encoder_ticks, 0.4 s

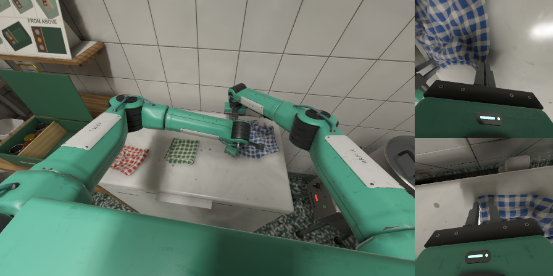R joints 75 1 -96 37 -100 68 37, 784 -40 14, 14 -1 -99, 5 -100 2, 22. L joints 74 12 -99 97 -128 80 -21, 556 -47 51, 34 0 -94, -87 39 -31, 2. Torso joints 720. Base. Head 9 52. Camera 131 11 654, 61 9 -79, 15 -99 0
2902,2061,953,2472,911,2824,2465,22,2891,2186,918,3157,593,2958,1809,2,720,0,0,2048,2146,2635

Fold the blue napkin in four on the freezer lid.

2900,2060,953,2468,912,2823,2467,18,2892,2186,919,3157,593,2957,1809,3,720,0,0,2048,2146,2635
